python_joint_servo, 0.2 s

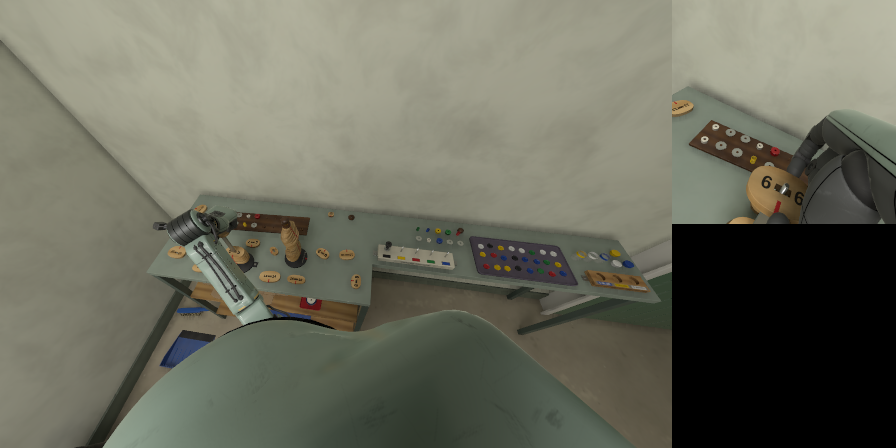R joints -3 21 109 -21 -95 48, 682 -19 235, 18 16 -97, 66 -75 0, 25, tips 22 26 129, 22 87 131, 8 54 76, -13 52 68. Torso joints 695. Base. Head -40 54. Camera 87 -47 886, 46 -38 -80, -64 -77 0
arm.servo_j([-0.053, 0.362, 1.906, -0.362, -1.666, 0.841])
arm.gripper.move(0.025)
arm.move_thumb(0.022, 0.026, 0.129)
arm.move_index(0.022, 0.087, 0.131)
arm.move_middle(0.008, 0.054, 0.076)
arm.move_ring(-0.013, 0.052, 0.068)
torso.move(0.695)
base.move(0.000, 0.000, 0.000)
head.move(-0.691, 0.936)

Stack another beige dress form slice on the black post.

arm.servo_j([-0.050, 0.337, 1.886, -0.354, -1.619, 0.861])
arm.gripper.move(0.010)
arm.move_thumb(0.023, 0.032, 0.128)
arm.move_index(0.023, 0.081, 0.130)
arm.move_middle(0.008, 0.053, 0.077)
base.move(0.000, 0.000, -0.001)
